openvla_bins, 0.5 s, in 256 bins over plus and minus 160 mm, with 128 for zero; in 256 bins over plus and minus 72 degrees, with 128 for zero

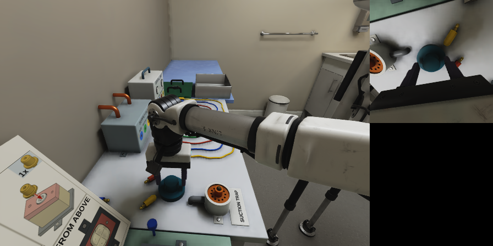R -40 166 484, 0 86 51, -100 -2 5, 62. Camera 438, -1 -85 -52

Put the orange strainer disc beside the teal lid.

186 95 93 92 146 164 70
